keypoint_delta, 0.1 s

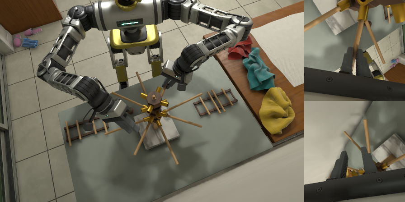R -95 671 199, 58 71 -40, -72 68 16, 30. L 32 745 413, -39 92 -3, -88 -37 30, 9. Base. Camera 1005, -4 91 42, 100 4 0

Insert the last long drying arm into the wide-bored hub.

R500500500500500500500500500 L499501496507503498492497503
